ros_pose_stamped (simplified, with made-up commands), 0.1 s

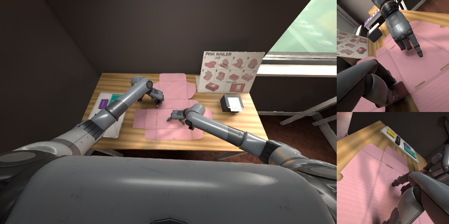R 440 -35 815, 6 0 -100, 27 96 1, 69, tips 16 -11 122, 29 104 124, 6 44 75, -13 40 67. L 558 102 864, 6 9 -99, -8 99 8, 0, tips 16 -39 123, 24 -53 124, 6 -54 123, -13 -54 122. Base. Head 3 61. Camera 113 4 1542, 48 2 -88, 4 -100 0
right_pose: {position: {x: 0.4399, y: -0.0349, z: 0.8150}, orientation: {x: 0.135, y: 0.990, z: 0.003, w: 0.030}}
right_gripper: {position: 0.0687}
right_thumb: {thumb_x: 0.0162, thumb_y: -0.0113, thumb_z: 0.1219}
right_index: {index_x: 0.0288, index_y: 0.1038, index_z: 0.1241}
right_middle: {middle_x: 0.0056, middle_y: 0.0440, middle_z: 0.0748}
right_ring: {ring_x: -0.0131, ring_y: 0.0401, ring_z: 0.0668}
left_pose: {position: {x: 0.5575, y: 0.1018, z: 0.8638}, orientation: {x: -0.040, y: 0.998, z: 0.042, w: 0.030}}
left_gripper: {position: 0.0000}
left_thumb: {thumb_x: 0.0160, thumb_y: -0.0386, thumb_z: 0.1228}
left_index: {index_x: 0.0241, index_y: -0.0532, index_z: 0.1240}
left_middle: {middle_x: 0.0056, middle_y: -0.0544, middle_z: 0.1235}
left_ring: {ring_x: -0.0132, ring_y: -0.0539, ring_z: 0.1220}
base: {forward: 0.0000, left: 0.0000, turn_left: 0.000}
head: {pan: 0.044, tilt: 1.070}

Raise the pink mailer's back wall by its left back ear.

right_pose: {position: {x: 0.4366, y: -0.0428, z: 0.7978}, orientation: {x: 0.136, y: 0.990, z: 0.003, w: 0.028}}
right_gripper: {position: 0.0538}
right_thumb: {thumb_x: 0.0176, thumb_y: -0.0035, thumb_z: 0.1239}
right_index: {index_x: 0.0268, index_y: 0.0888, index_z: 0.1271}
right_middle: {middle_x: 0.0056, middle_y: 0.0440, middle_z: 0.0749}
right_ring: {ring_x: -0.0133, ring_y: 0.0401, ring_z: 0.0669}
left_pose: {position: {x: 0.5435, y: 0.0992, z: 0.8628}, orientation: {x: -0.046, y: 0.996, z: 0.043, w: 0.056}}
left_gripper: {position: 0.0001}
left_thumb: {thumb_x: 0.0188, thumb_y: -0.0507, thumb_z: 0.1182}
left_index: {index_x: 0.0231, index_y: -0.0461, index_z: 0.1212}
left_middle: {middle_x: 0.0056, middle_y: -0.0527, middle_z: 0.1226}
left_ring: {ring_x: -0.0128, ring_y: -0.0500, ring_z: 0.1205}
base: {forward: -0.0001, left: 0.0000, turn_left: 0.000}
